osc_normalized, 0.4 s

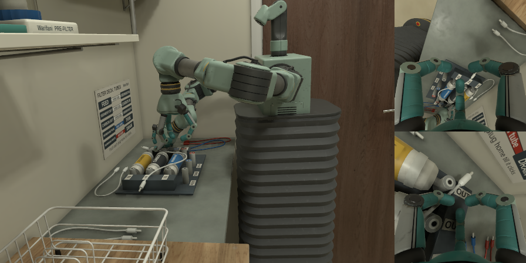R 572 -135 74, 70 -31 -65, -15 -95 29, 21, tips 0 -20 131, 15 9 131, -15 9 131. L 407 376 255, 0 0 -100, 57 82 0, 32, tips 0 24 133, 21 -12 133, -21 -12 133. Base. Camera 270 1345 552, 7 -96 -27, -100 -5 -6

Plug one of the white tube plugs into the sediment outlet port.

[0.004, 0.002, -0.014, 0.000, 0.000, 0.000, 0.97, 0.000, 0.035, -0.015, -0.047, -0.029, -0.027, 0.044, -0.028, -0.023, 0.000, 0.004, -0.002, 0.000, 0.000, 0.000, 0.54, 0.000, 0.000, 0.000, 0.000, 0.000, 0.000, 0.000, 0.000, 0.000, 0.000, 0.000, 0.000]
